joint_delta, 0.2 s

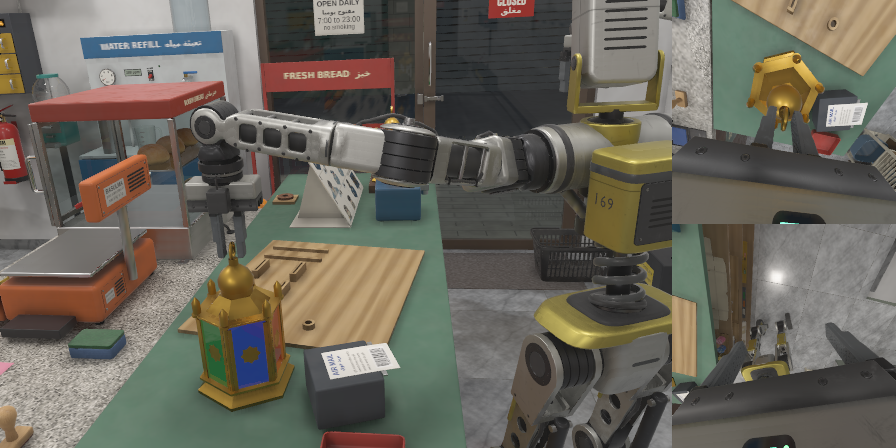R joints 154 38 -125 90 -44 101 -139, 388 -217 416, 0 0 -100, 0 -100 0, 110. L joints 65 128 -67 68 -77 98 -76, 46 714 254, 0 0 -100, -35 -94 0, 22. Torso joints 464. Base. Camera -832 767 603, 91 -24 -34, -27 -96 -5

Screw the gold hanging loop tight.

L473499539480505524493500 B500500500
